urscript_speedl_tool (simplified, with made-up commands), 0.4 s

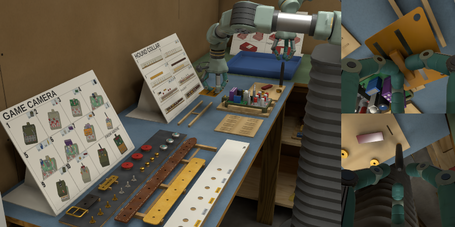R 520 505 1896, 0 100 0, 99 0 10, 26, tips 0 -21 146, 18 10 147, -19 10 146. L 184 585 1642, -1 100 0, -89 -1 46, 7, tips 0 19 132, 4 -5 132, -8 -5 131. Base. Camera 663, 0 38 92, 100 0 0

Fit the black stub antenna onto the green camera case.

right: speedl(in_tool([0.000, 0.000, 0.000, 0.00, 0.00, 0.00]), a=5)
right: rq_move(207)
right: set_thumb([0.000, 0.000, 0.000])
right: set_index([0.000, 0.000, 0.000])
right: set_middle([0.000, 0.000, 0.000])
left: speedl(in_tool([-0.080, -0.169, -0.056, 0.01, 0.00, -0.07]), a=5)
left: rq_move(255)
left: set_thumb([0.000, 0.000, 0.000])
left: set_index([0.000, 0.000, 0.000])
left: set_middle([0.000, 0.000, 0.000])
set_base([0.000, 0.000, 0.000])
